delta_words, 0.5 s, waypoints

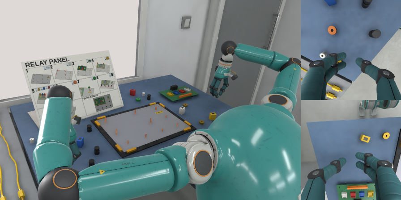R 386 504 1104, -1 100 0, -82 -1 -58, 21, tips 0 -19 145, 12 18 147, -12 18 147. L -238 566 622, 0 100 1, 91 1 -42, 20, tips 0 19 145, 12 -18 146, -12 -18 146. Base. Camera 623, 4 46 89, 100 -8 0

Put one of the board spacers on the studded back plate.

R right 0 open 1t500499501i500500500m500500500 L left 80 up 9 away 17 tipaway 0 close 1t500500500i500500500m500500500
